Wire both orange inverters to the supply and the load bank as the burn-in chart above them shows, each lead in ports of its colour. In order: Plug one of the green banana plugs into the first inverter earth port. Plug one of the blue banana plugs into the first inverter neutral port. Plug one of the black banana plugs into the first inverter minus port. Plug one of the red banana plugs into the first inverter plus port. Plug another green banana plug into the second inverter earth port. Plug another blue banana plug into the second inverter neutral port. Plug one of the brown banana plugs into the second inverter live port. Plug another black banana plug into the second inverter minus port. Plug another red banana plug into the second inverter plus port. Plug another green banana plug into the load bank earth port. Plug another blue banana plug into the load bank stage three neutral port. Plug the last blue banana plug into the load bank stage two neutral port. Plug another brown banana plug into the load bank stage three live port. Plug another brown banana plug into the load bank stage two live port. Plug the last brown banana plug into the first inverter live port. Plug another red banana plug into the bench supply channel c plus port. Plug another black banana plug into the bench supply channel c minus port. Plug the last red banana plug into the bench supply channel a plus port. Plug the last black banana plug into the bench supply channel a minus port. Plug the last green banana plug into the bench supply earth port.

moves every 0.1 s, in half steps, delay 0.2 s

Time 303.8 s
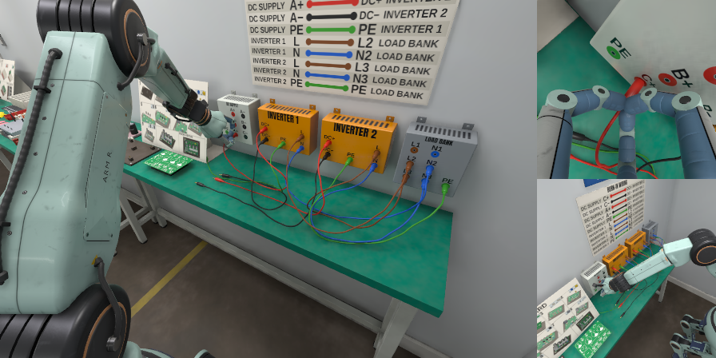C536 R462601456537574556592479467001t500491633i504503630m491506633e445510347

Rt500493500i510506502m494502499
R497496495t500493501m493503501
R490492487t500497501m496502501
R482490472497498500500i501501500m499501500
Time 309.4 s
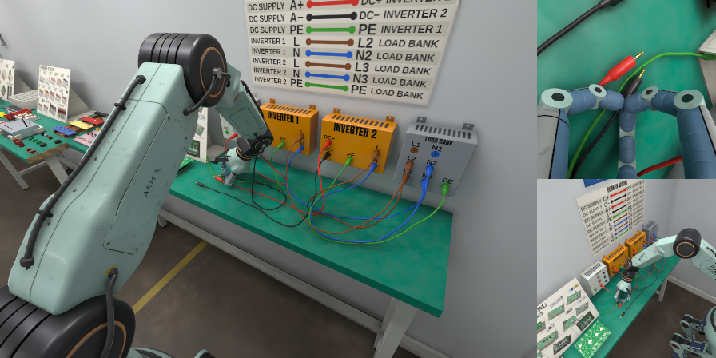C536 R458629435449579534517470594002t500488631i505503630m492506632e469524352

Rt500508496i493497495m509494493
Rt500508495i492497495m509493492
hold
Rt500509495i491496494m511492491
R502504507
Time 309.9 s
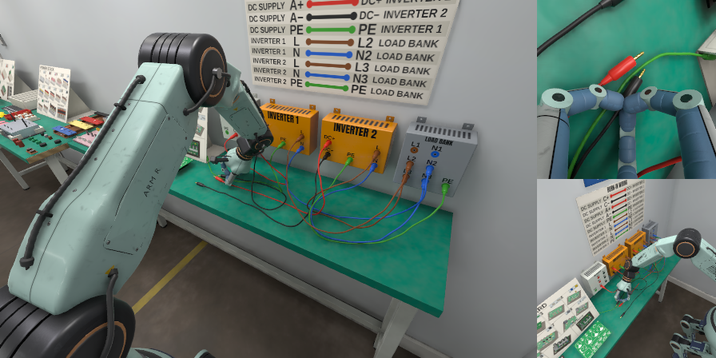C536 R458629435449579534517470594002t500489631i505502629m492506632e469524352

R502496507t500511494i490495493m512492490
R500490503t500511493i489495492m513491489
R497482497t500512492i489494491m514490488
R494476492t500510494i491495493m512491490
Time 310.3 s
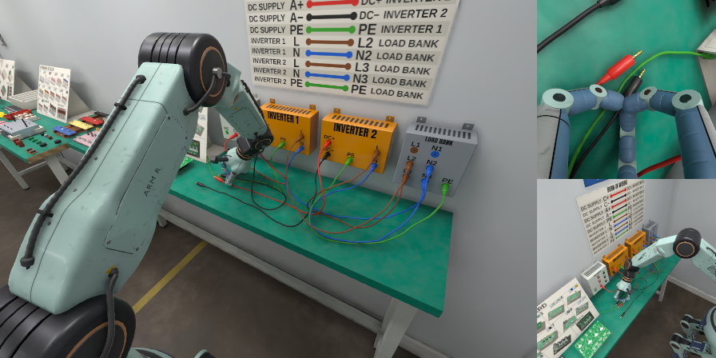C536 R459629436449579535517470594001t500489632i505502630m493506632e469524352

R492472488
R493476489i490495493
R496488492t500510493
hold
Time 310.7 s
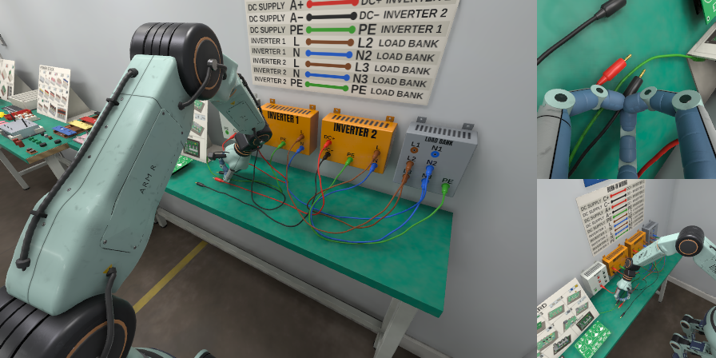C536 R457624435450579535517469594001t500490633i505502630m493506633e468520350

hold
R498476499503500500500
R495448493506500499500
R493420486508504499500
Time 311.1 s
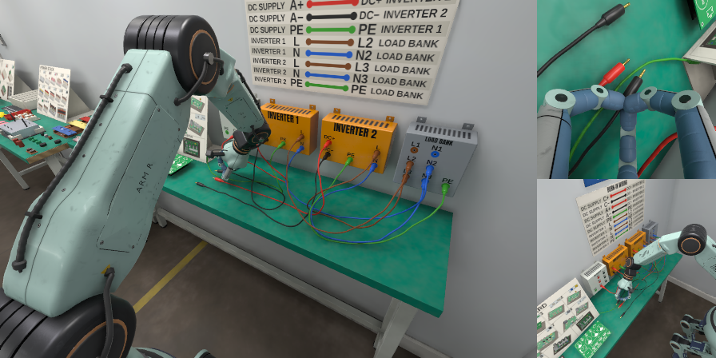C536 R457623433449579535517469594001t500490633i505502631m493506633e468518349

R492406485509510502500
R493412486505524509500
R496428489503538518500
R501452493501544521500
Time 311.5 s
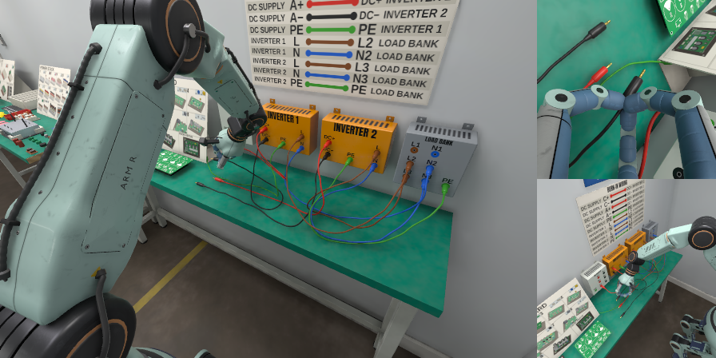C536 R456607431451576542520463591001t500490633i505502631m493506633e465507340

R504470498498544524500
R506482502497544526500
R509490505495544525500i490495492
R511494506494546526500t500512492i488494491m514490488
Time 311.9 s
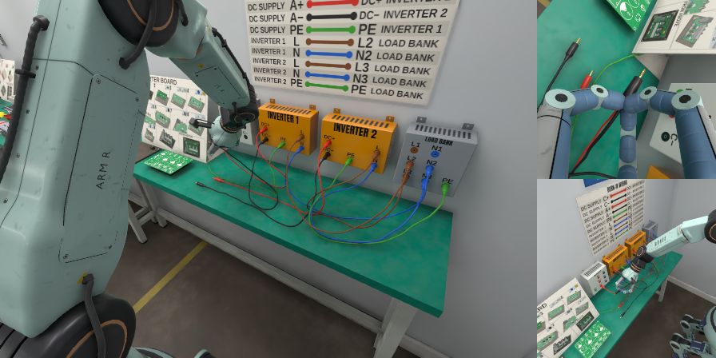C536 R456595430455569557553469579001t500490633i505502631m493507633e462499330

R511498506494544526500t500513491i487493489m515489486
R511500509494542523500t500514490i485492487m517488484
R512500510495544525500t500514489
R512500510494544526500m517487483
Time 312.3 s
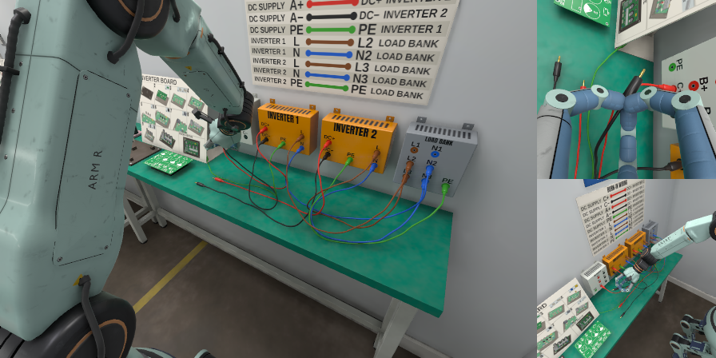C536 R458593431462564567578483560001t500490633i505502631m493507633e461497327

R511500512494544526500
R513500513494544526500
R514500514494542526500
R514500514494542529500
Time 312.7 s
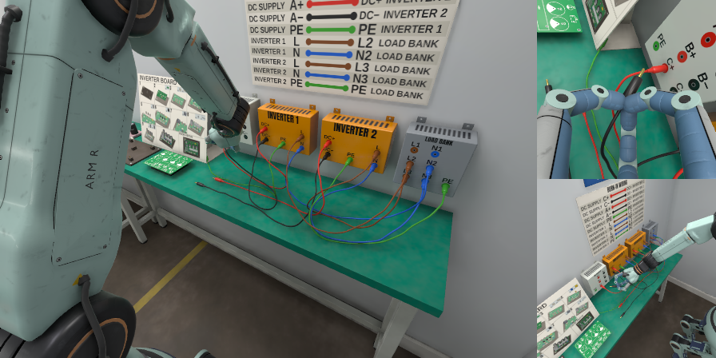C536 R461593434475560576596505528000t500490633i504502631m493507633e460496327

R514500514495542527500
R514502517495544527500t500512490i487493488m515488485
R514506517495540527500t500514489i485492487m517487483
R513512519494536526500
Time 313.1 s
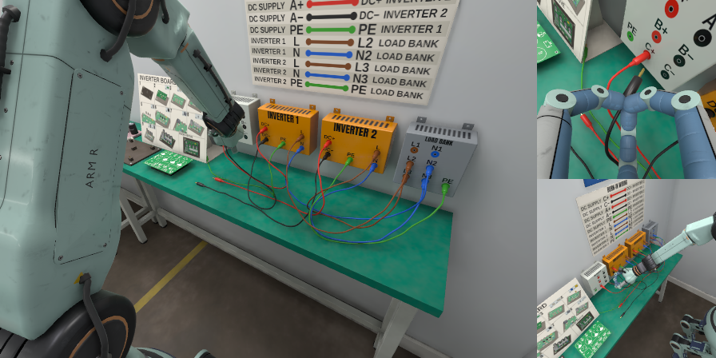C536 R465593438487560579596527495000t500490633i505502631m493507633e458496327

R513518519493530520500t500512491i487493489m515488486
R513522519497516510500t500513490i486492488m516488484
R513522516497506503500t500510493i490495492m512490489
R508514509
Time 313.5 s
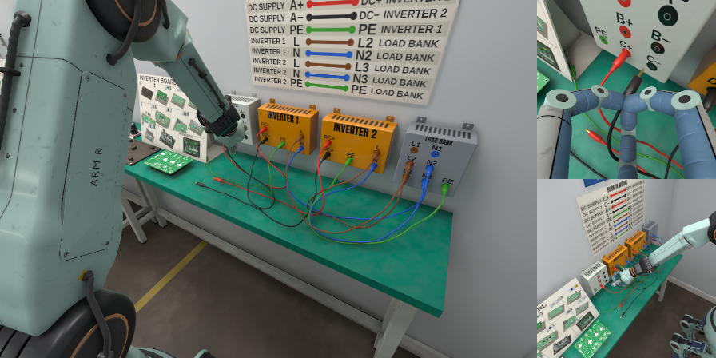C536 R468596442497562579584544469000t500490633i505502631m493507633e458498331

hold
Rm512490488
hold
R500500500502502501500
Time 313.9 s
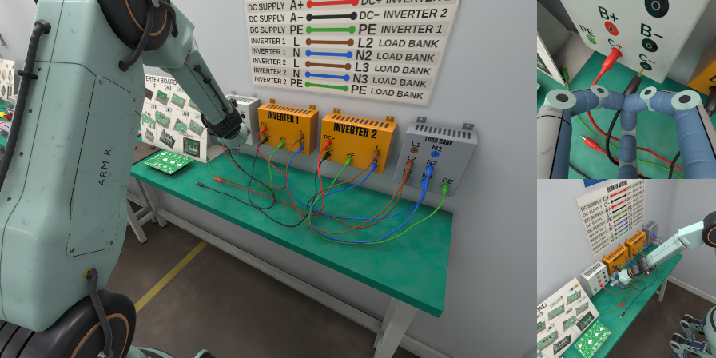C536 R470599444498562578583545466001t500490633i505502631m493507633e459500334

R501504506502506504500
R502506510503510505500
R502508510
R501506506502502501500
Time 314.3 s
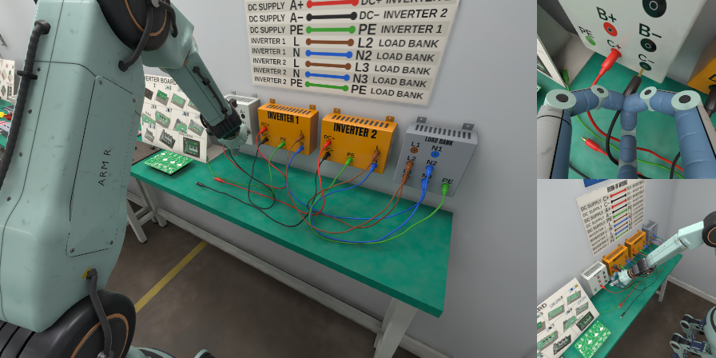C536 R470599444499562579581547465001t500490633i505502631m493507633e459501334

R500504503
R502504504
R502508504
R502508504
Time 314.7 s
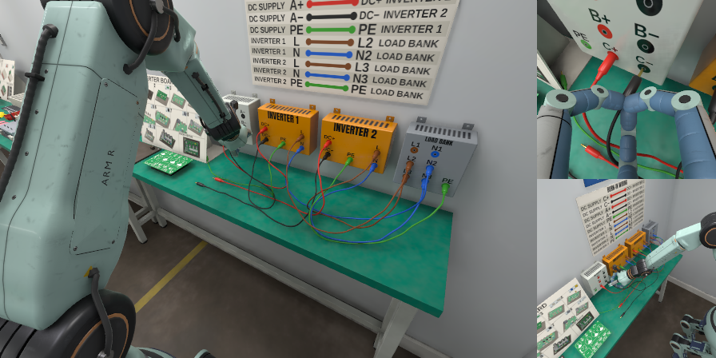C536 R470600446500561580579548463001t500490633i505502631m493507633e459502336

R503504505
R505500507
R505498507
Rt500511491i488494490m514489486
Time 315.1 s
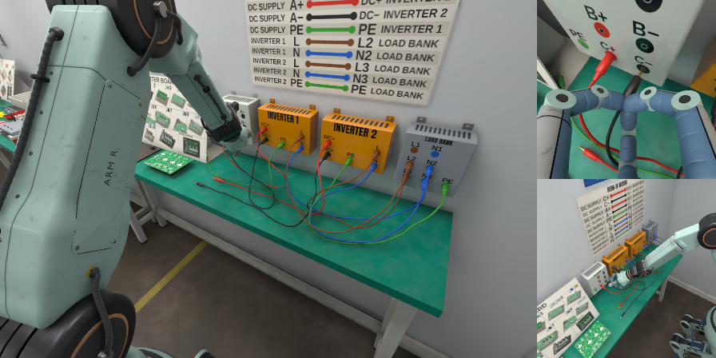C536 R471602447500561580579548463001t500490633i504502631m493507633e459503337

Rt500512491i487493489m515488485
Rt500514490i485492487m517487483
hold
R505500507
R507500511
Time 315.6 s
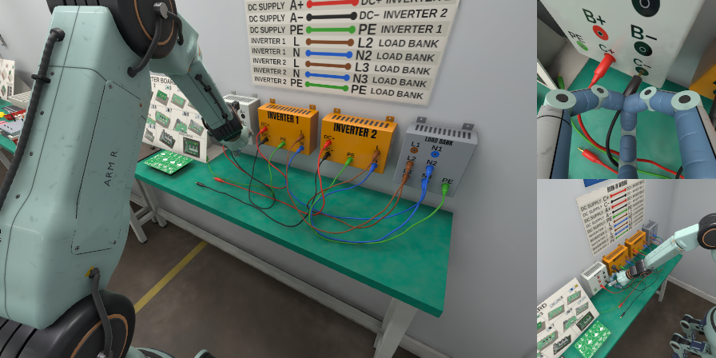C536 R471601447500561580579548463000t500490633i504502631m493507633e459503337

R508502512
R510500513
R510500516
R512500517
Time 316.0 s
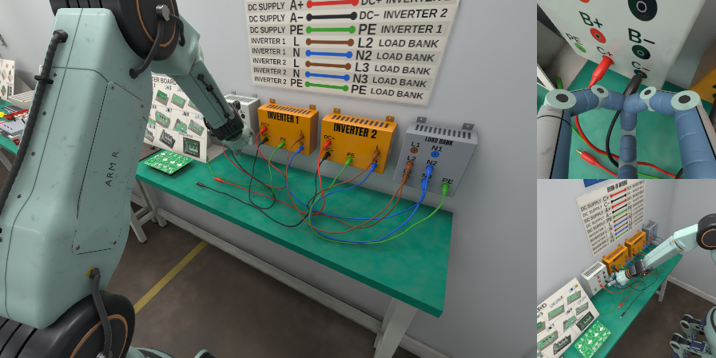C536 R472602448500561579580548463000t500490633i504502631m493507633e459504338

R510502516i486492487
R510500516t500514489
hold
hold
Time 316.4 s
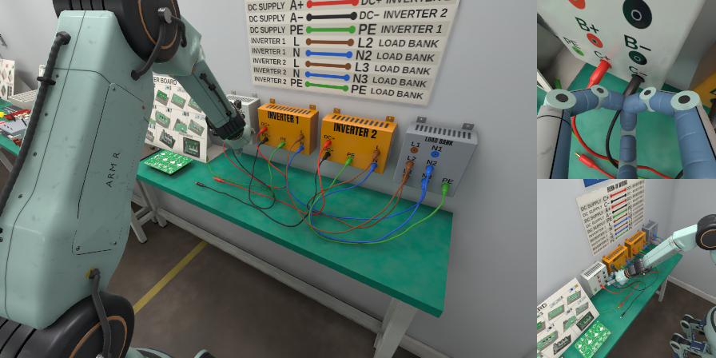C536 R472601449500561579580548463000t500490633i504502631m492507633e460504338

Rt500514490
Rm517487483
R508502512t500511493i489494491m514490488
R503502505t500504498i496498498m505496497
R500502500t500499500i501500500m499500500
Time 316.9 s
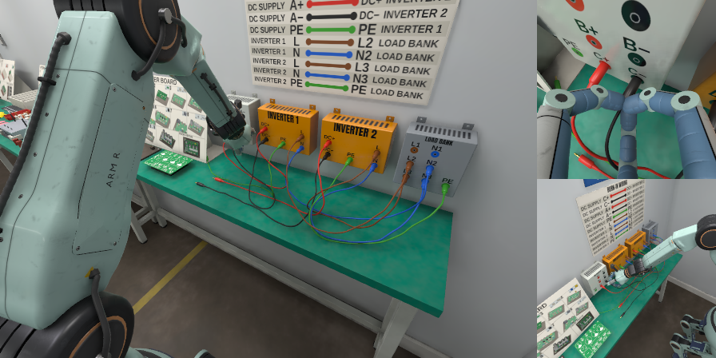C536 R473601450500561579580548463001t500490632i504502630m492507633e460505338

R498502499t500497500i503502500m497502500
R498502499t500494500i507505500m494503500
R495498493i508505501m495502499
R490492487t500497500i507504502m496500499
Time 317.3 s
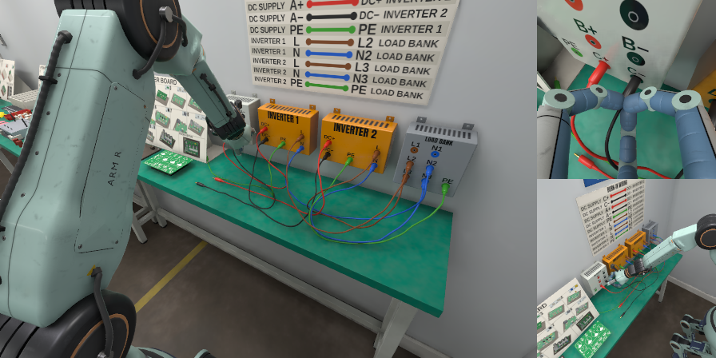C536 R473601449500561580579548463003t500489633i505502630m492508634e460504338

R482488472499498502500
R472486459497496500500
R459488437495484493500
R447490422494470485500
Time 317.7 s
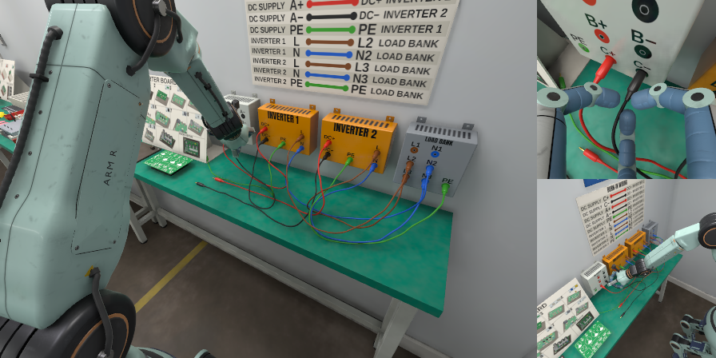C536 R470600446499561579579549463015t500484633i513507632m487509633e459502335

R451498425496458476500
R454508436499448470500
R463518448500444469500
R469524456500442469500
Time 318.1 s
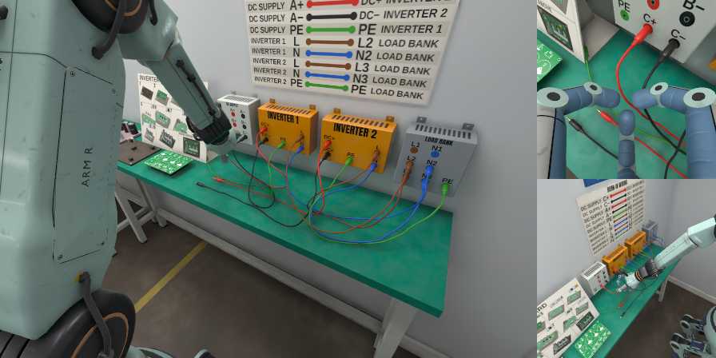C536 R460598431491563577590538479016t500484633i513508632m486508633e456494326

R474528463502442470500
R479530469503442471500
R482532475505440473500
R483536480503440474500
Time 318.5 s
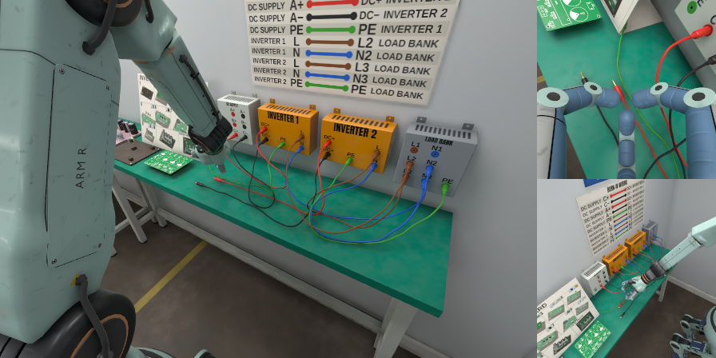C536 R452603421476567570597515519016t500484633i513508632m486508633e457494324

R487536487505442475500
R492538494505440475500
R497538497506440477500
R500538503506442477500
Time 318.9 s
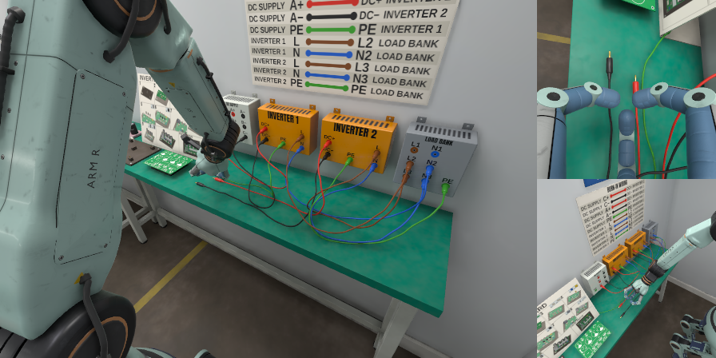C536 R448609416463571560583497555016t500484633i513508632m486508633e460497329

R505536512506442477500
R511534522508446478500
R522532539508464484500
R530528551508484491500
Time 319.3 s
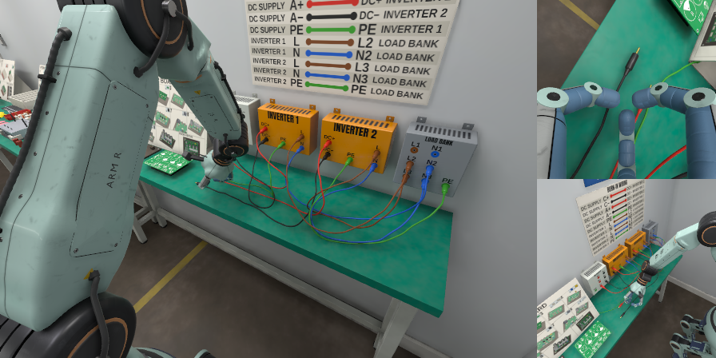C536 R448619416452577542544479587016t500484633i513508632m486508633e463504337

R528516547507496495500
R520506535507502498500
R509498518
hold
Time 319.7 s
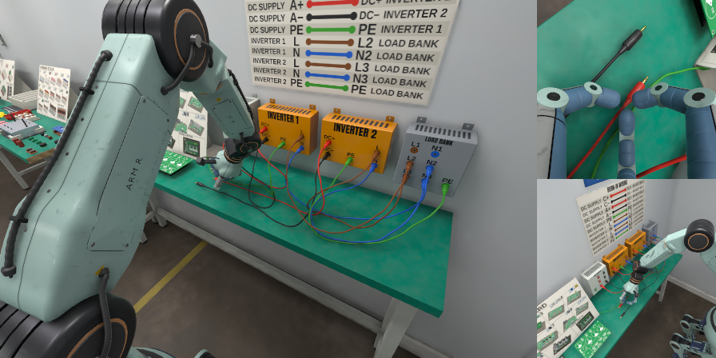C536 R454625426452579538525471592016t500484633i513508632m486508633e466513345

R500500500
hold
R499502502
R492508506498496499500
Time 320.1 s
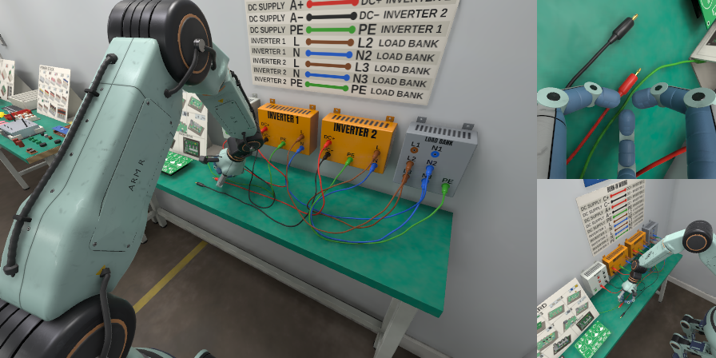C536 R455624428453579540526469591016t500484633i513508632m486508633e466513345

R485514511498494499500
R488518508500496500500
R496520502500498500500
R500520500
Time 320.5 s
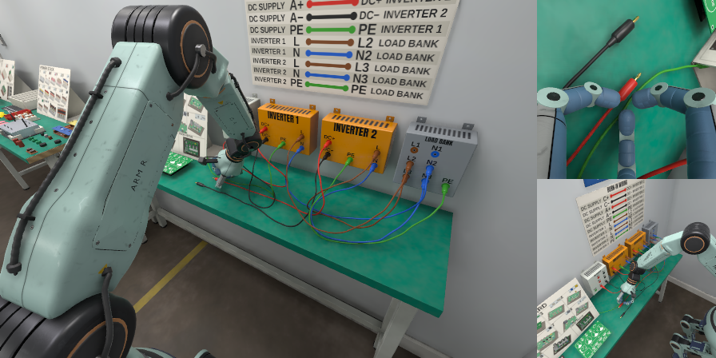C536 R453627430452579538524470592016t500484633i513508632m486508633e466515347

R502516501
R501510498
Rt500505501i496498501m503497501
Rt500505501
